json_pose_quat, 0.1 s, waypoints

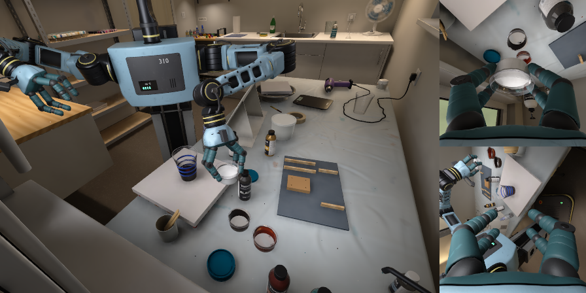R 297 -258 375, 12 69 -71, -12 -70 -70, 48, tips 18 -32 131, 19 32 131, -19 32 131, -19 -32 131. L 517 196 204, 41 13 -90, -30 95 0, 47, tips 19 30 130, 19 -32 131, -19 -34 131, -19 33 131. Base. Camera 961 136 602, -82 8 -57, 14 99 -6
{"right": {"position": [0.297, -0.258, 0.375], "rotation": [0.379, -0.922, 0.077, -0.031], "gripper": 0.048, "thumb": [0.018, -0.032, 0.131], "index": [0.019, 0.032, 0.131], "middle": [-0.019, 0.032, 0.131], "ring": [-0.019, -0.032, 0.131]}, "left": {"position": [0.517, 0.196, 0.204], "rotation": [0.217, -0.149, 0.964, 0.033], "gripper": 0.047, "thumb": [0.019, 0.030, 0.130], "index": [0.019, -0.032, 0.131], "middle": [-0.019, -0.034, 0.131], "ring": [-0.019, 0.033, 0.131]}, "base": [0.000, 0.000, 0.000]}

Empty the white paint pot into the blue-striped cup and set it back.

{"right": {"position": [0.296, -0.258, 0.375], "rotation": [0.379, -0.922, 0.077, -0.032], "ring": [-0.019, -0.033, 0.131]}, "left": {"position": [0.465, 0.155, 0.204], "rotation": [0.215, -0.191, 0.957, 0.043], "gripper": 0.032, "thumb": [0.019, 0.025, 0.129], "index": [0.019, -0.025, 0.130], "middle": [-0.019, -0.026, 0.130], "ring": [-0.019, 0.025, 0.129]}}
